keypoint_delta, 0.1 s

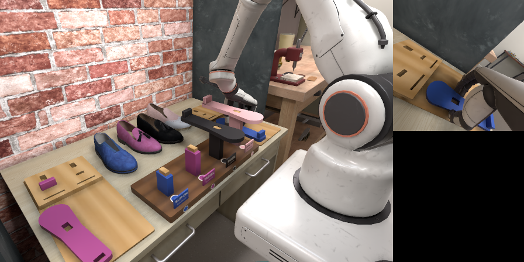R 171 468 920, -1 100 0, 74 1 67, 50, tips 21 31 176, 34 103 178, 9 101 178, -14 58 85, -30 58 76. Base. Camera 495, 0 48 88, 100 0 0

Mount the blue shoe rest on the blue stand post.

R500495500510500510489500490t502528493i499486497m499487495r500501496l500501497 B500500500
